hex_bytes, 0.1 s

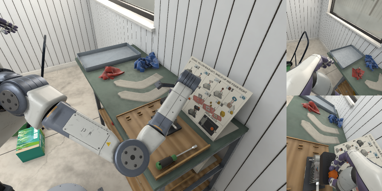R 141 544 606, -1 100 -1, 0 1 100, 17, tips 12 30 124, 24 59 124, 6 66 126, -10 40 60, -21 40 55. L -707 302 926, 76 64 8, 19 -11 -98, 96, tips 15 12 123, 21 -106 124, 4 -106 125, -13 -107 122, -28 -104 102. Camera 739, 0 63 78, 100 0 0

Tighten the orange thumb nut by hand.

7FB7F27FD80680B8B2FAD80B80C7FF8008008007FF7EF7F680180B7ED8008008008028008027FF800801000800800800800800800800800800800800800800800800
